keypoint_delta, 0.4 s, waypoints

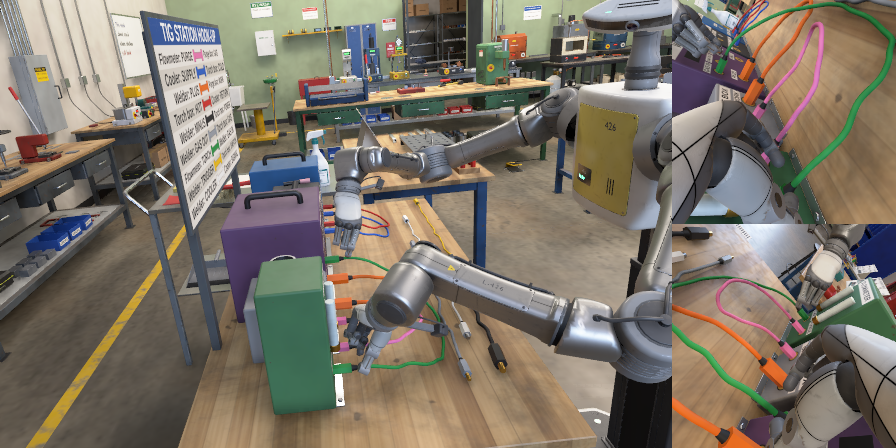R -20 498 1094, -25 97 0, 4 0 -100, 18, tips 16 26 122, 17 74 123, 7 47 80, -11 43 71. L -7 570 750, -40 91 -3, 6 -1 -100, 17, tips 16 -27 123, 17 -74 123, 7 -47 80, -11 -43 71. Base. Camera 650, -3 36 93, 100 9 0

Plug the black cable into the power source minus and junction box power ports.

R551458491522500515493499530t501502500i500500501m500500500r500500500 L546384516533506483506504466t500499500i500500500m500500500r500500500 B499500500
